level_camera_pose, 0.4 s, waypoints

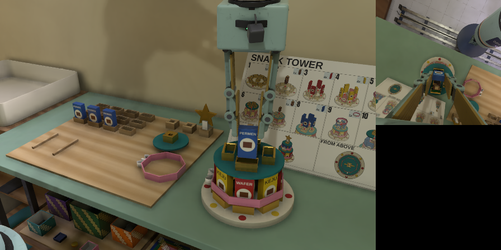R 112 332 650, 0 100 0, -97 0 24, 39. Camera 551, -2 45 89, 100 4 0
R528583413500600500403500524039

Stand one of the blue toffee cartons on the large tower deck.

R528584413500600500403500524035
